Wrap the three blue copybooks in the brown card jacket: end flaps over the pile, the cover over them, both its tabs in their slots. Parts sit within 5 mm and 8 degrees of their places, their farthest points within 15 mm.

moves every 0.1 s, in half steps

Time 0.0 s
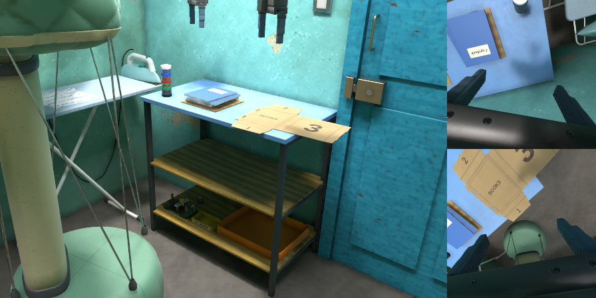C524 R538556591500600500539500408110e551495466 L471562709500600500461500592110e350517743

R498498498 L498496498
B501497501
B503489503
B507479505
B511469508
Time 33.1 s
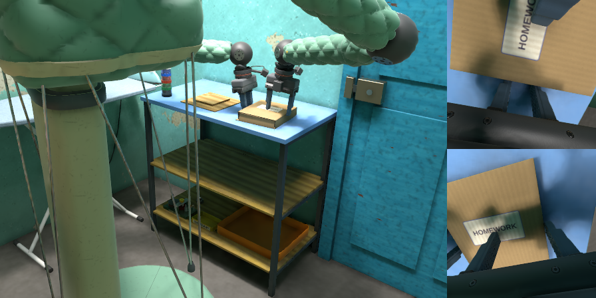C524 R552624617493600504584508447072e598538499 L525631633516598490447500416030e391566652

hold
R498502496 L500498496
R498506496
R498508496 L500500496
R498514496 L500500498498500500500
R498518496
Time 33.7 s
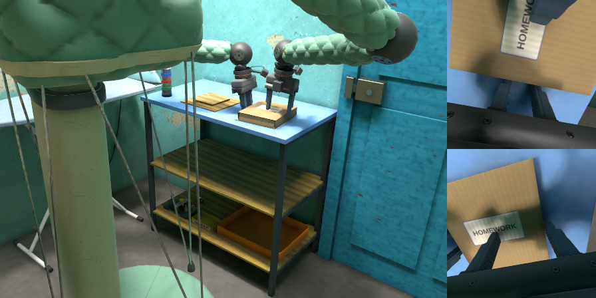C524 R552625617494600504584507447072e598538500 L525631633516598490447500415030e391566651

L502498498500500500500
hold
hold
R502510494498500498500 L496496500
R504502492 L490494504
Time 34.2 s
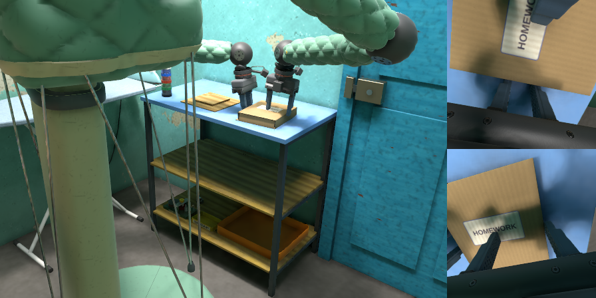C524 R552625617493600505584508447072e598538499 L525631633516598490447500415030e391566651

R508492490 L488492506
R510482488498500498509 L486486505500500500522
R510466488 L484472505
R510454490500500498516 L482456507500500500540
R512448490 L482448509500500500528
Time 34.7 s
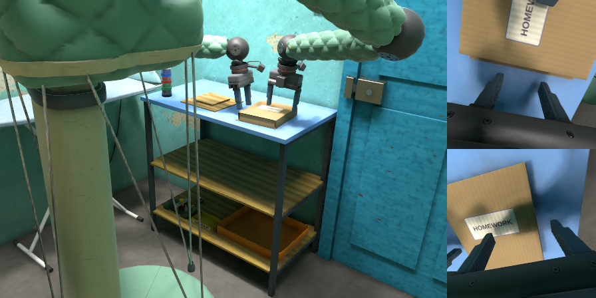C524 R554619615494600504584507447093e601534497 L521626636516598490447500415068e387562654

R510444490500500500517 L480446511500500500530
R512446490 L482446509e489468522
R512446490 L482444509500500500515
R510456490 L486452507
R504466492 L488466506
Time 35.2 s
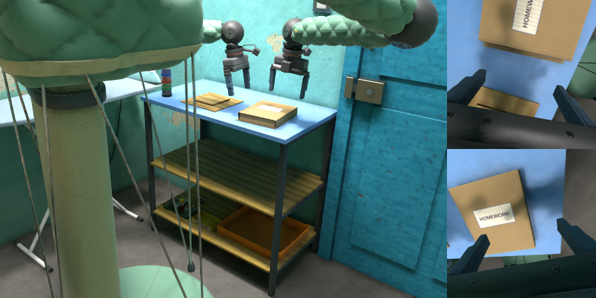C524 R557606613494600504584507447110e605527494 L517613639516598490447500415110e382553659

R502480496 L494482500
hold
hold
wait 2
L498496498
R498498496
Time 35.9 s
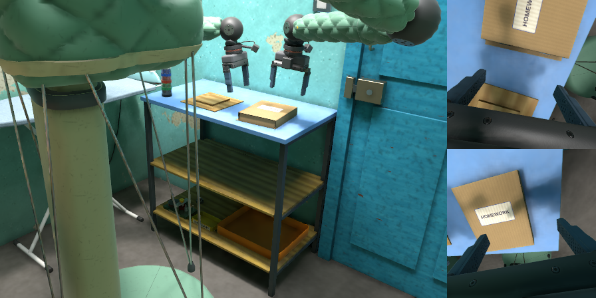C524 R558603612494600504584507447110e606526494 L515610639516598489447499415110e381552660

L498498496
hold
R500498498
hold
hold
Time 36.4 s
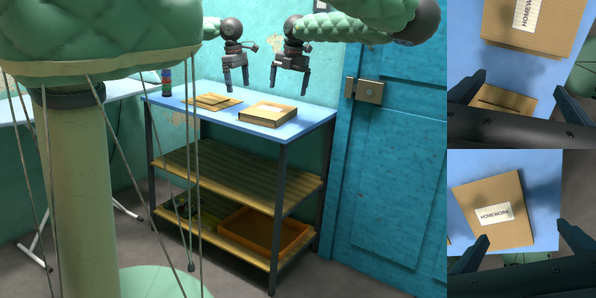C524 R558603612494600504584507447110e606526494 L515610639516598489447499415110e381552660

hold
hold
hold
hold
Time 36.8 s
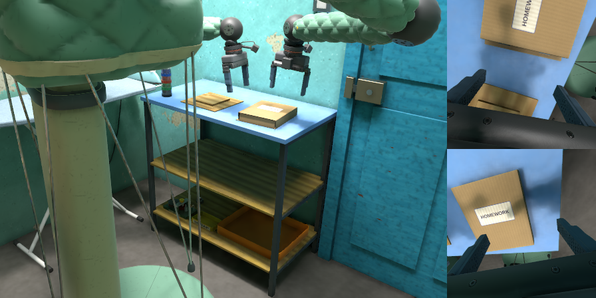C524 R558603612494600504584507447110e606526494 L515610639516598489447499415110e381552660

hold
hold
hold
hold
hold
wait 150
done
